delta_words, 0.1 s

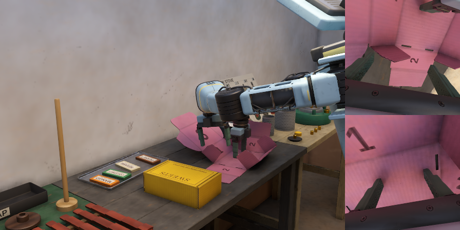R 288 557 1555, 0 100 0, 54 0 84, 82. L 167 476 1445, 15 98 -9, 83 -17 -54, 108. Base. Camera 572, 0 24 97, 100 2 0

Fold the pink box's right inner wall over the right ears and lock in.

R right 1 down 13 tipaway 0 open 1 L right 16 down 5 near 8 tipaway 0 B500500500
